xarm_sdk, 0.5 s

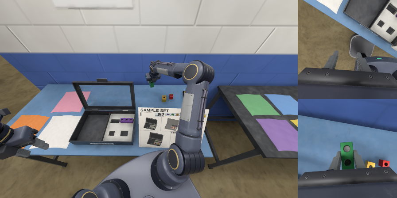R 657 -330 200, 45 -7 -89, -15 -99 0, 32. L 316 322 332, 0 0 -100, 1 -100 0, 50. Base. Head -24 49. Camera 44 -32 748, 60 -27 -75, -41 -91 0
right.set_servo_cartesian([656.5, -329.5, 199.6, 179.7, -27.1, -8.7])
right.set_gripper_position(246)
left.set_servo_cartesian([315.6, 321.7, 332.1, 179.9, 0.1, 0.6])
left.set_gripper_position(383)
base.move(0.0, 0.0, 0.0)
head.move(-24.1, 48.8)

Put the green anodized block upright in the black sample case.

right.set_servo_cartesian([582.8, -291.3, 275.6, 180.1, -27.0, -2.8])
right.set_gripper_position(0)
left.set_servo_cartesian([315.8, 321.7, 332.0, 179.9, 0.0, 0.6])
base.move(0.0, -0.3, 0.0)
